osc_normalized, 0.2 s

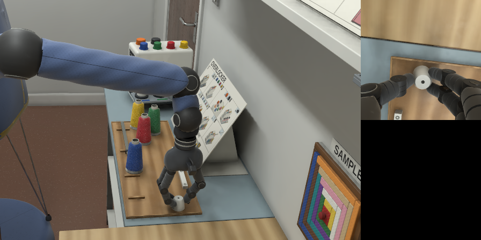R 814 -529 42, -1 0 -100, -96 -28 1, 21, tips 0 -22 176, 15 22 177, -15 21 177. Base. Camera 786 -1751 905, 1 90 -45, 100 3 8

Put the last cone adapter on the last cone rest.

[0.003, 0.081, 0.095, 0.001, 0.002, 0.014, 0.92, 0.000, 0.006, 0.000, 0.000, -0.006, -0.007, 0.000, 0.000, 0.000, 0.000, 0.000, 0.000]
